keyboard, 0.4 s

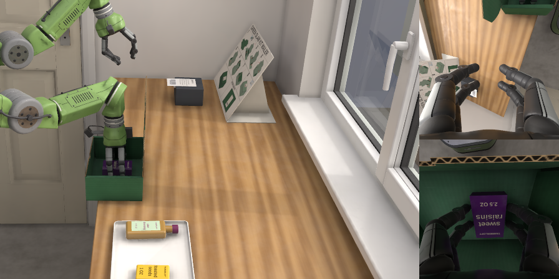R -225 936 1558, 5 100 0, -9 0 100, 63, tips 18 -40 147, 18 38 146, -18 40 147, -18 -40 147. L -234 661 1805, 40 92 7, -90 40 -17, 35, tips 18 25 146, 18 -25 147, -18 -26 146, -18 26 147. Base. Camera 954, 3 47 88, 100 -7 0

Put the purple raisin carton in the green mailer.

R> r6 z8 index 0 2 0 L> x1
